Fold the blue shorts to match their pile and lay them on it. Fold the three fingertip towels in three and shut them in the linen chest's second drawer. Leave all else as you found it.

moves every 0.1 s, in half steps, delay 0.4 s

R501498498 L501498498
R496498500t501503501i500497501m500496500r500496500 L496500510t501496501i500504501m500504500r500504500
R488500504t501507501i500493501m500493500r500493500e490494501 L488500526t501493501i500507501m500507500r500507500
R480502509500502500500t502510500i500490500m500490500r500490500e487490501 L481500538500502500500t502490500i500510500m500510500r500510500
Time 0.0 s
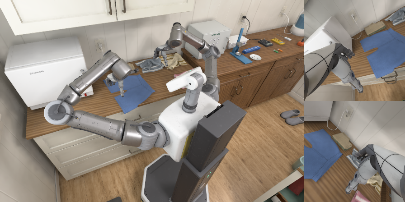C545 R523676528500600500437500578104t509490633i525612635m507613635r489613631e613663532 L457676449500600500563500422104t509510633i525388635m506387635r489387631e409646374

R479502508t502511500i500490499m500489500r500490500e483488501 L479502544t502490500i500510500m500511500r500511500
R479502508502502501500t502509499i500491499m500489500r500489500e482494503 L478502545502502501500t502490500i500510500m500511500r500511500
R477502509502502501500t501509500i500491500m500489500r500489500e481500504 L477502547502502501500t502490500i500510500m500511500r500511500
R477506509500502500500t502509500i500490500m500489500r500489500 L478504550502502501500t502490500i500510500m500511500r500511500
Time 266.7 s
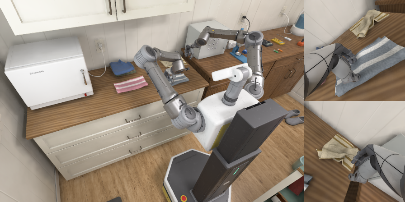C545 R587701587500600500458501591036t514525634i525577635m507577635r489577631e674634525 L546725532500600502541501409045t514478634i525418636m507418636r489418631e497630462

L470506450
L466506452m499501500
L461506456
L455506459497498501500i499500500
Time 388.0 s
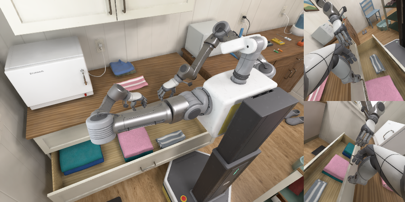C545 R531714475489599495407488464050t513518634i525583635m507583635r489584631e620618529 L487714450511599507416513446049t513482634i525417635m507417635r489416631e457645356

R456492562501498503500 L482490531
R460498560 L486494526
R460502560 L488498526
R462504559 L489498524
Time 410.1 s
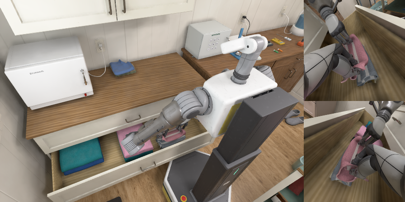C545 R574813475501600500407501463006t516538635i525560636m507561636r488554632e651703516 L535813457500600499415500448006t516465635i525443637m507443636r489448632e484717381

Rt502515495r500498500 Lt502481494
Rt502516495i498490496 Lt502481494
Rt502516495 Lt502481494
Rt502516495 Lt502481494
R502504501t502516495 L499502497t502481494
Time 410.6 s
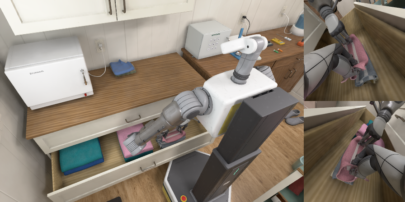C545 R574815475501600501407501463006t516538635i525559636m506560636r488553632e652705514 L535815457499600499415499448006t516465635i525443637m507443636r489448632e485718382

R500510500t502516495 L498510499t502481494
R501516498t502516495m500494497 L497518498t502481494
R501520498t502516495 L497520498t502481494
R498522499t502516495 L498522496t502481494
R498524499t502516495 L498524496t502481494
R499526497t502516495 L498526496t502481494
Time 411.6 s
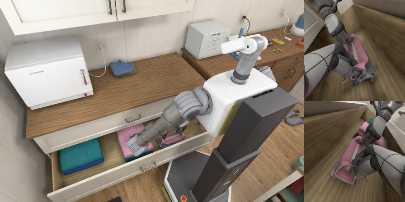C545 R573822475501600501407501463006t516538635i525560636m507560636r488553632e652712508 L534822457500600499415499448006t516465635i525443637m507443636r489448632e490722383

R501520498t502515495 L498518499501500503500t502481494
R503514499t502516495 L499512497t502481494
Rt502516495 L499506497t502481494
Rt502516495 Lt502481494
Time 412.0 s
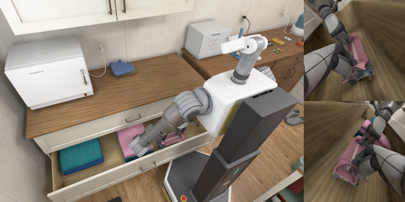C545 R573828475501600501407501463006t516538635i525560636m507560636r488553632e653716503 L533828457500600499415499448006t516465635i525443637m507443636r489448632e494725383

Rt502516495 Lt502481494
Rt502516495 Lt502481494
R503500502t501511496i499493497m500497498r500503500 L497500498t502486496i498509497m500502499r500497500
R505496503t499498499i500507500m500509500r500515501 L495496497t500499498i501492501m500490500r500485501
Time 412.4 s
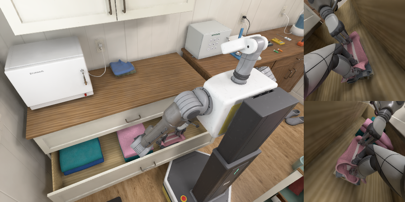C545 R573830475501600501407501463006t516538635i525560636m507560636r488552632e653718501 L533830457499600499415499447006t516465635i525443637m507443636r489448632e495725384

R508496503t497484499i500519500m500516499r500526501 L493496496t498513499i500479500m500477501r500474501
R508496503t497480500i500522500m499521500r500527500 L493496496t497518499i500477499m500481499r500472501
R506494502t497481500i499520499m499518500r501519498 L495494497t497518500i498480498m499483499r500484499
R506494502i499514498r501514497 L497494498t499509500i498484497m499486498r500492498
R506496502t499497500i499509498m500505500r500506498 L497496498t500502500i498489497m499488499
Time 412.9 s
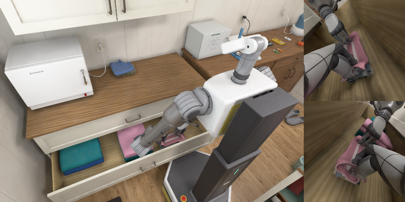C545 R574829475501600501407501463010t516538634i525564636m507565635r488561632e653717502 L532829456499600499415498448010t516464634i526438638m507437636r489440632e494725383

R506496502r500501500 L495496497m500497500
R506496502i501498501m500499500r500497501 L493496496i501501500m501503501r500499500
R508496503i501495501m500498500r500497501 L495496497i501506502m501505501
R508498503t501506499i500497501m500499500 L496496495i501506502
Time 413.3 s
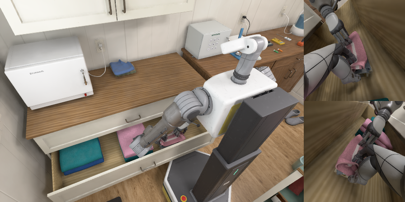C545 R575828476501600501407502463052t513518634i524586635m506585635r489586630e654716503 L531829456499600499415498448052t513483634i524414635m506415635r489418631e493724383

R508498503t501510498i500497500m500499499r500497500 L496496495
R506496502t501513498i500496500m500498499 L497496498
R502492501t500508499m500498500r500497500 L498494499i500501500
R500490500t500502500i500498500r500497500 L500490500
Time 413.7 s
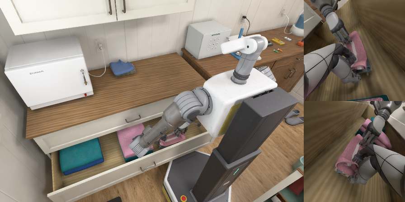C545 R577828476501600501407502463050t513519634i525586635m506584635r489584631e656716504 L530828455499600499415498447051t513482634i524415635m507416635r489416631e492724382

R501486498t499499501m500498501r500497500 L501484498
R501480498t499498501r500497500 L501480498
R500476500t499498501 L501476498
R502470501t499492501i500499501r500503500 L502468501
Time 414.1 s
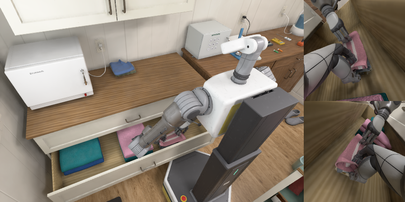C545 R577827477501600501407502463037t515530633i525582635m506583635r489581631e657715504 L529827455499600499415498448050t513482634i525416635m507416635r489416631e492723381

R503462499t498490500i500501500m500502500r500506500 L502462501
R501458498t499492500 L500460500
R501460498 L500460500
R500472500i500501500 L503470499
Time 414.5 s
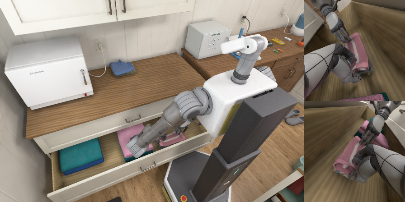C545 R577822477501600501407502463040t515526634i525582635m506581635r489579631e656710509 L529821455498600499415498448049t513482634i524416635m507416635r489416631e488720380

R500488500 L501486498
hold
hold
hold
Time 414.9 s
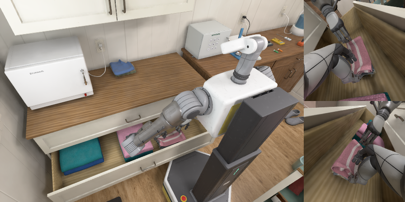C545 R577814477501600501407502463049t513518634i525583635m506583635r489584631e655705515 L529814455498600499415498447049t513482634i524416635m507416635r489416631e483716379

R501498498
hold
L502500501
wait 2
Rt500501500m500499500 Lm500501500
R498500496t501504500i500497500m500496500r500497500 L504500500t501496500i500504500m500504500r500504500
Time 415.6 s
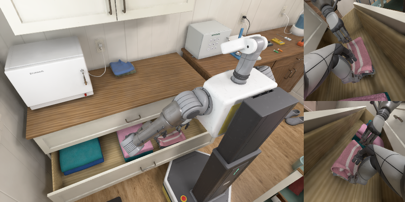C545 R577813477501600501407502463049t513518634i525583635m506583635r489584631e655703516 L529813455499600499415498447049t513482634i524416635m507416635r489416631e482715379

R494502494t501505500i500495500m500495500r500495500 L508502503t501495500i500505500m500505500r500505500
R493502493t501505500m500495500 L508502503501500498500t501495500i500505500m500505500r500505500
R493502493499500502500t501504500i500495500m500495500r500495500 L508502503t501496500i500505500m500505500r500505500
R494502494t501504500i500496500m500495500r500495500 L508504503t501496500i500505500m500505500r500505500
R494502494i500496500m500495500 L508504503t501496500i500505500m500505500r500505500
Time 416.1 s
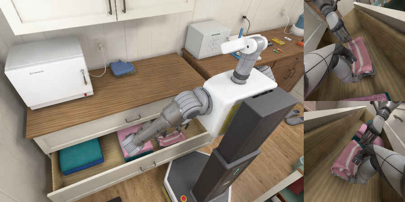C545 R577814476501600501407502463047t513519634i525583635m506582635r489584631e654703515 L529814455499600499415498447048t513481634i524417635m507417635r489417631e483716379

R493502493499500502500t501503500i500496500m500495500r500496500 L506504502t501496500i500505500m500505500r500505500
R494504494t501503500i500496500m500495500r500496500 L506506502501500498500t501496500i500505500m500505500r500505500
R494504494t501504500i500496500m500495500r500496500 L506506502t501496500i500505500m500505500r500505500
R495506492i500496500m500495500r500496500 L507504500t501496500i500505500m500505500r500505500
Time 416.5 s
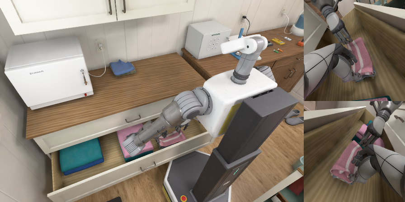C545 R575814475501600500407501463034t514525634i525576635m506574635r489576631e653705514 L531815456500600499415499448034t514475634i524425635m507425635r489425631e484717380

R497506493t501504500i500496500m500495500r500496500 L504506500t501496500i500505500m500505500r500505500
R498506496t501504500i500495500m500495500r500496500 L504508500t501496500i500505500m500505500r500505500
R496506495i500495500m500495500r500496500 L504506500t501496500i500505500m500506500r500505500
R496508495t501504500i500495500m500495500r500496500 L506506502t501496500i500506500m500506500r500505500
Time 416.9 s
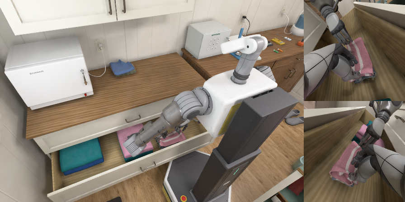C545 R573815474500600500407500463026t515528634i525572635m506569635r489572631e653706513 L532816456500600500415500448024t515470634i524430636m507430636r489430631e485718380

R496508495t501504500i500495500m500495500r500496500 L504508500t501496500i500506500m500506500r500505500
R498510496i500495500m500494500r500496500 L503510502t501496500i500506500m500506500r500505500
R503514499t501504501i500495500r500496500 L500512500t501496500i500505499r500505500
R508516503i500495500r500495500 L497514498t501496500r500504500
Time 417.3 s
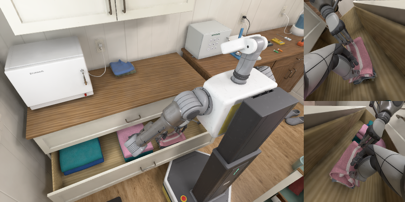C545 R572817473500600500407500463014t516533634i525565635m506562636r489566631e651709511 L533818457500600500415500448012t516465634i525437636m507438636r489437631e487720381

R508516503t501504500i500495500m500498500r500495500 L498514496t501496500
R510518504t501506500i500494500m500495500r500495500 L497514498t501496500i500501500
R510518504t501506499i500494499r499495500 L497516498t501496500i500503500m500503499r500502500
R510518504t501505500r499495500 L495516497t501495500m500505500r500504500
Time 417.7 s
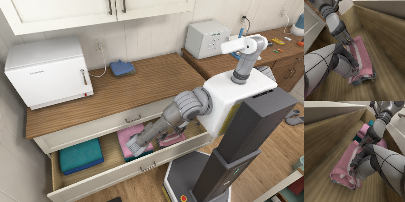C545 R572820472500600500407500463005t516537634i525560636m506556636r489562631e652710509 L533821457501600500415500448001t517461634i525443636m507444636r489442631e489721382

R509518501t501506500r500495500 L495516497t501495500i500504499m500504500
R508518503 L495518497t501494500
R510518504t501506499i499499500 L496518495t501494498
R510516504t501509497i498495498m500497498 L496516495t501489496i498505498m499504498
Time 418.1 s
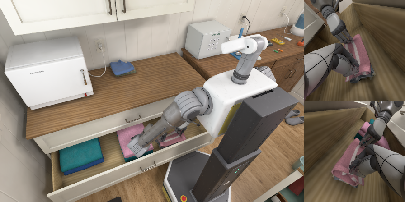C545 R574825473500600500407500463000t517542635i525554636m506552636r489555631e655715505 L532825456501600500415500448000t517457635i525445636m507446635r489446631e492723382

R506510502t502513495i497492497m500495497 L497510498t502484494i497509497m499505497
R503504499t502516494i498490496 Lt502484494m499506497
Rt502516494 Lt502485495
Rt502516494i498492497 L501500498t502485495
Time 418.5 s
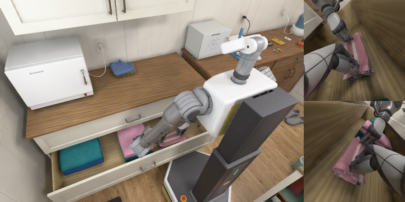C545 R575828474500600500407500463000t517544636i526555636m506552637r489551631e656717502 L531828456501600500415500448000t517456636i526446636m507447636r489449631e494724382

Rt502516494 Lt502485495
R502492501t502515494 L501492498t502485495
R502478501t502515495 L500478500t502485494
R501466498t502515495 L500466500t502485494
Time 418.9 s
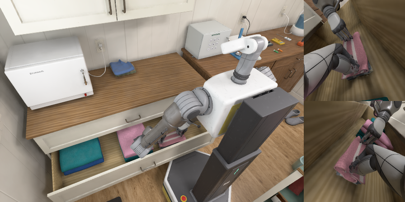C545 R576830474500600500407500463000t518545635i526552635m507552636r489551631e657718501 L530830456500600500415500448000t518455635i525446636m506448636r489449631e495725382

R500458500t502515495 L500460500t502485494e477482488
R498454499t502515495 L503456499t502485495
R497454501t502515495 L501454498t502485495
R497458501t502515495 L500456500t502485495
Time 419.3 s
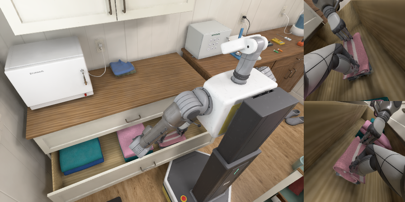C545 R576827474500600500407500463000t518545635i525553635m507552636r489551631e657717503 L530827456500600500415500448000t518454635i525446636m506449636r489449631e493724382

R497462501t502515495 L502462501t502485495
R497472501t502515494 L503472499t500499500i500499500m500496500r500496500
Rt500501499i499502500m500503499r500504500 L501486498
R501496498
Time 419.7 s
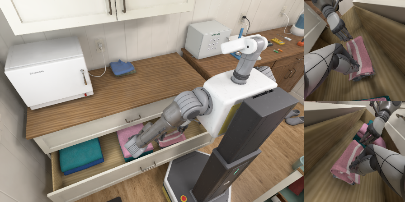C545 R575816475500600500407500463000t518545635i525553635m507552636r489551631e655707513 L530816456500600500415500447000t518454635i525446636m506449636r489449631e485718379

hold
Rt501504499i500500499
Rt501505499m500499500 Li500499500
R500500500m500499500
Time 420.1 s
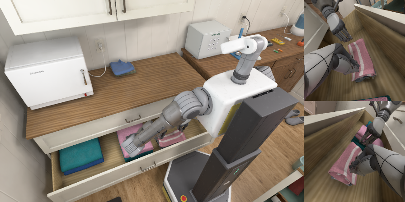C545 R575812475500600500407500463000t517544635i525554635m507554635r489554631e654704515 L530813456500600500415500448000t517456636i525446636m506445636r489445631e483716379

R497500501t501504499i501502500
Rt501503499m500501500 Lt500498499
Ri501503500 Li501498500
hold
Rm500499500 Lt501497499
Ri500502500m500499500
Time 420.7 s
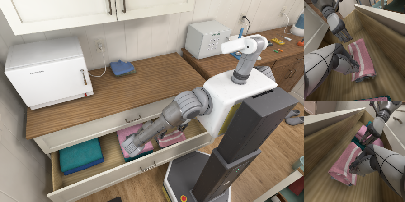C545 R575813475500600500407500463000t517543635i525553635m507554635r489555631e654704515 L530813456500600500415500448000t517457636i525446635m506445636r489445631e483716379

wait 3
Ri501502500
hold
hold
Rt500502499i501503500
hold
hold
Rt501503499
Rt501504499i500502500
Ri500502500
Ri500502500
Lt500498499
hold
hold
Lt501496498m500501499
Li500498500
Lt501495499i500498500
Ri501503500 Lt501494499i500499500
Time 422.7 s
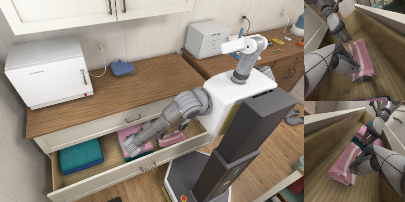C545 R575813475500600500407500463000t517543635i525553635m507554635r489555631e654704515 L530813456500600500415500448000t517458635i525447635m506445636r489445631e483716379

Ri501503500 Lt501494498
Ri501503500 Lt501496498i501498500
Rt501503499i501503500 Li501498500
Ri501503500 Lt501495499i501499500
Ri501503500 Lt501495499
Li500498500
Lt501496498
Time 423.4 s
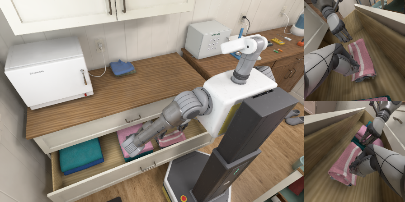C545 R575813475500600500407500463000t517543635i525553635m507554635r489555631e654704515 L530813456500600500415500448000t517457634i525447635m506446635r489445631e483716379

Ri500503500 Li500497500
Li501498500
Li501498500
R501488498t501503498i501503500e492488509 L499488497500498500500t501495499i501498500
R502468497i501503500e487472520 L494468491
R502456494t501504499i501502500e487462527 L488454485500498500500
R499452494500502500500t501505499i501502500e487460527 L485450483500496500500
R500450493i501502500e486460526 L484450480500496500500t501496498i500497500
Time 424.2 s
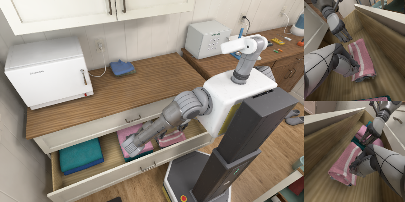C545 R575812475500600500407500463000t517543635i525553635m507554635r489555631e654704515 L530813455500600500415500447000t517457634i525447635m506446635r489445631e483716379

R500450493t501504499e487460525 L482450479500496500500i501497500
R502454494500502500500i500503500e487464520 L480454475500496500500i501497500
R500460496i500503500 L479460473500496500500i501497500
R502464494 L475462468501494498500i501497500
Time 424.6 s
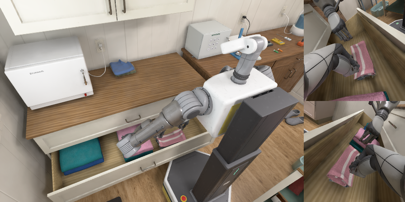C545 R574801474500600500407500464000t517543634i525553635m507554635r489555631e650694522 L527801452500600500417500445000t517457634i525447635m506446635r489445631e477708373

R502466494i501503500 L470464465502492497500i501497500
R500468493499500502500i501503500 L468464461502490497500i501497500
R500468493i501503500 L466466452501490498500i500497500
R502470494i501503500 L462466448503490499500i500497500
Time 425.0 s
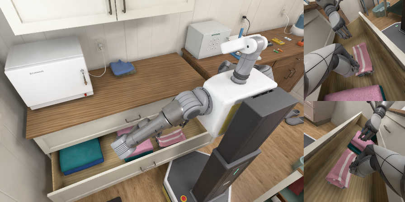C545 R574792472500600500406500465000t517543634i525553635m507554635r489555631e648687526 L522792446501600500419501442000t517457634i525447635m506446635r489445631e472700366

R502472497500502500500t501503499i501503500 L459468445502488497500i501497500
R503474495i501503500 L457474442502488497500i501497500
R503476495i501503500 L459478438504490498500i501497500
R500478496501500503500i501503500 L459482438504488498500i501497500
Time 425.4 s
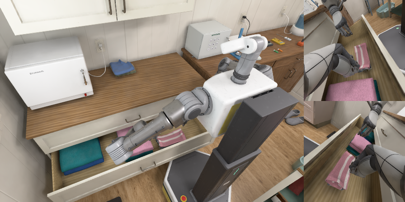C545 R574786471499600500406499465000t517543634i525553635m507554635r489555631e647682528 L514785436502600502423503436000t517457634i525447635m506446635r489445631e470690353

R500480496i501503500e497486505 L458490435503488499500i501497500
R503480495499502502500i500503500e494484506 L460496432503486499500i501497500
R502480497i500503500e497486505 L462500429504484498500t501497499i501497500
R500482496i501503500 L464502423504484498500i501497500
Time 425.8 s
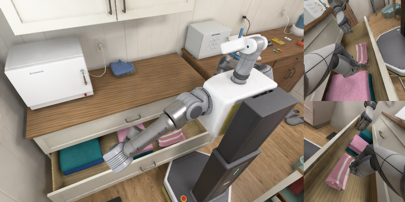C545 R574780470499600500406499466000t517543634i526553635m507554635r489555631e647679530 L504779423505600505429507430000t517457634i525447635m506446635r489445631e473680338

R500484496i501503500 L464502415504482498500i501497500
R502484497i501503500 L465502414506482499500i500497500
R501484498499502502500i501503500 L469504414506482499500i500497500
R501486498i501503500 L473504419504482498500i501497500
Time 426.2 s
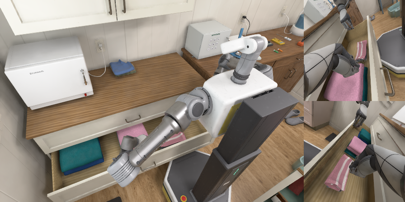C545 R574777470498600499406498467000t517543634i525553635m507554635r489555631e647676531 L497779410506600507437510423000t517457634i526447635m506446635r489445631e480677327

R503486499i501503500 L476504426504482498500i501497500
R503488499i501503500 L479506437506482499500i501497500
R501488498i500503500 L484510447507480497500i501497500
R501488498i500503500 L485518457509478496500i501497500
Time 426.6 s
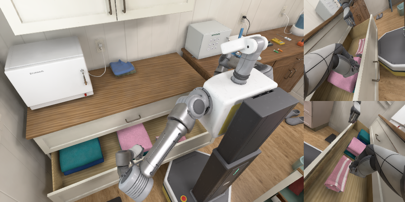C545 R574774469498600499405497468000t517543634i526553635m507554635r489555631e647674531 L489779392508599512448514416000t517457634i525447635m506446635r489445631e493674313

R502488497i501503500 L488530464511478498500i501497500e561548489
R502490497i501503500 L490542467513476499500i501497500e560558498
R501490498i501503500 L492552471513476499500i501497500e554564508
R500492500501502503500i501503500 L493556477511476498500i500497500
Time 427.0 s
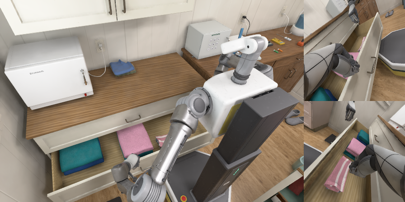C545 R574771469497600499405497468000t517543634i525553635m507554635r489555631e647672532 L485781380508598518461520410000t517457634i526447635m506446635r489445631e505675305

R501492498i501503500 L496556481512476496500i500497500
R503492499500500500500i501503500 L500550486513478499500i501497500
R503494499i501503500 L500542493513478499500i501497500
R501496498i501503500 L500536496513478499500i501497500
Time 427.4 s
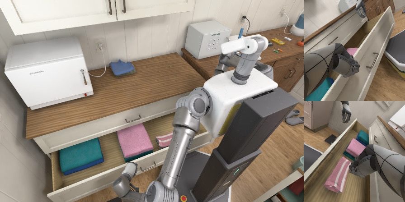C545 R574769468497600499405497468000t517543634i525553635m507554635r489555631e646671532 L482791373506595529478530407000t517457634i526447635m506446635r489445631e517687305

R501496498i500503500 L503532499513480501500i501497500
R501494498i500503500 L505528503512480503500i501497500
Ri501503500 L504526505512480503500i501497500
R503496499i501503500 L503524507513482501500i501497500
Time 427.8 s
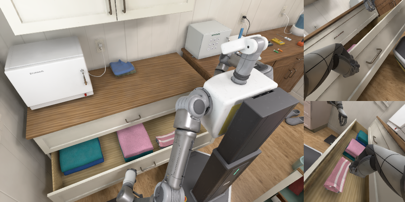C545 R574768468497600499405497468000t517543634i526553635m507554635r489555631e647670533 L481802371502591541497541409000t517457634i525447635m506446635r489445631e528703312

Ri501503500 L502522508512482500500i500497500
Ri501503500 L501520510511482502500i500497500
R501498498i501503500 L502518508511482502500i501497500
Ri501503500 L500516514511484502500i501497500
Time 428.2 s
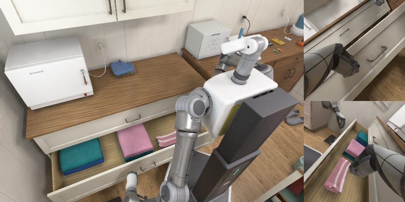C545 R574767468497600499405497468000t517543634i526553635m507554635r489555631e646669533 L481808373494586551509551414000t517457634i526447635m506446635r489445631e534712318

R503496499i501503500 L500514519510484504500i501497500
Ri500503500 L497512524511486505500i501497500
Ri500503500 L497512524510486504500i501497500
Ri501503500 L497510519506490502500i501497500
